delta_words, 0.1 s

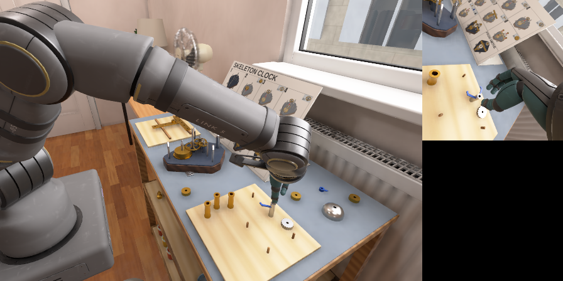R 151 346 367, -1 100 0, 54 0 84, 21, tips 13 22 105, 20 56 106, 5 56 106. Base. Camera 428, 0 50 87, 100 -1 0

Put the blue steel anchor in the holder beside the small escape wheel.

R right 1 down 10 near 2 tipaway 0 close 1t500500500i500500500 B500500500
